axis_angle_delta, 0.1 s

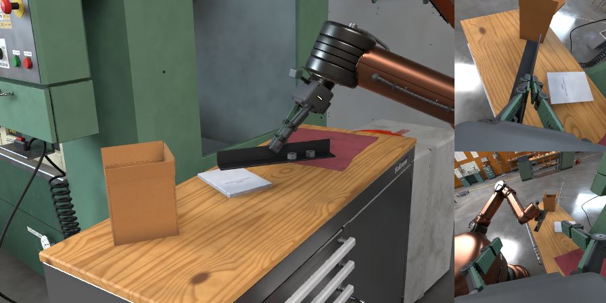R 508 -99 494, 2 88 -47, 100 -1 3, 138. L 615 309 164, 32 56 -76, 84 -54 -4, 4. Camera -146 1268 539, 66 -68 -30, -73 -69 -4

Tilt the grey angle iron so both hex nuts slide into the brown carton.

right position: -0.1 0.0 0.0; rotation: -0.19 -0.96 -0.22 0.1
left position: 2.6 3.4 5.2; rotation: 0.16 -0.01 -0.99 4.9; gripper: 0.0
